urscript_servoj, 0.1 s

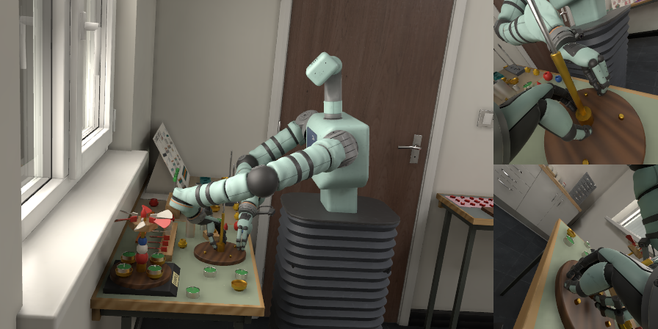R joints 62 9 -80 93 37 -49 52, 342 213 28, 8 25 -97, 33 91 26, 4, tips 14 31 104, 20 48 105, 5 48 105. L joints 70 50 -80 72 156 -105 -49, 420 216 35, -36 22 -90, 50 87 2, 37, tips 13 -15 104, 20 -64 105, 6 -65 105. Torso joints 240. Base. Camera 490 1793 689, -9 -97 -23, -99 7 9
servoj([1.0886, 0.1546, -1.3933, 1.6181, 0.6438, -0.8578, 0.9026]) # right
rq_move(244) # right
set_thumb([0.014, 0.031, 0.104]) # right
set_index([0.020, 0.048, 0.105]) # right
set_middle([0.005, 0.048, 0.105]) # right
servoj([1.2166, 0.8655, -1.4024, 1.2576, 2.7189, -1.8347, -0.8627]) # left
rq_move(137) # left
set_thumb([0.013, -0.015, 0.104]) # left
set_index([0.020, -0.064, 0.105]) # left
set_middle([0.006, -0.065, 0.105]) # left
set_torso([0.240])
set_base([0.000, 0.000, 0.0000])

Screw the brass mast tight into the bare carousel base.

servoj([1.0730, 0.1451, -1.4021, 1.5924, 0.6200, -0.8373, 0.8960]) # right
rq_move(193) # right
set_thumb([0.016, 0.015, 0.107]) # right
set_index([0.020, 0.047, 0.105]) # right
servoj([1.1577, 0.9505, -1.3513, 1.3200, 2.6839, -1.6444, -0.7866]) # left
rq_move(138) # left
set_thumb([0.013, -0.014, 0.104]) # left
set_index([0.020, -0.065, 0.105]) # left
set_middle([0.005, -0.065, 0.105]) # left
set_base([0.000, 0.000, -0.0003])
